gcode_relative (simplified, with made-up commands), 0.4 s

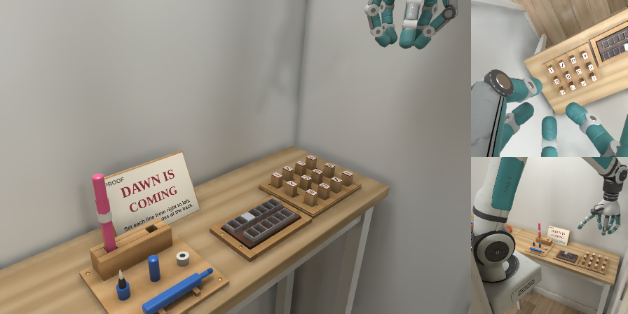R 531 -166 325, 0 0 -100, 92 39 0, 37, tips 0 -26 147, 109 -35 131, 16 22 147, -16 22 147, -25 -8 147. Base. Camera 118 361 420, 78 -43 -45, -47 -88 1

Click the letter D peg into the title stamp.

G91 G1 X8.0 Y3.8 Z-17.5 A0.0 B0.0 C0.5 S37.3
M100 (index) -32.9 10.7 17.9
